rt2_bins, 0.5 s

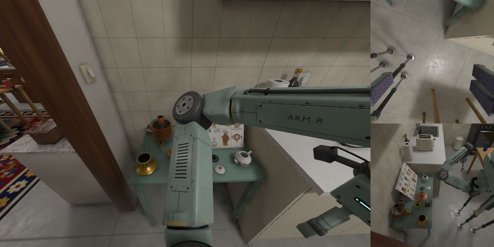R 378 -265 343, 9 -3 -100, 46 -88 7, 120. Base. Camera 244 11 648, 82 9 -57, 11 -99 0

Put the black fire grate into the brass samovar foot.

0 128 128 128 128 128 128 0 138 148 128
